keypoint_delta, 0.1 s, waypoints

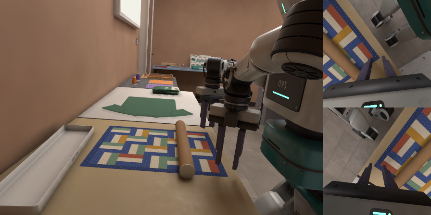R 220 310 924, 0 100 0, -90 0 -43, 38. L 211 310 591, 0 100 0, 87 0 -50, 38. Base. Camera 353, 2 26 97, 100 -6 0

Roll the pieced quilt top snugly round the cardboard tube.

R500522502501500499500500499 L500522501501500501500500500 B500500500
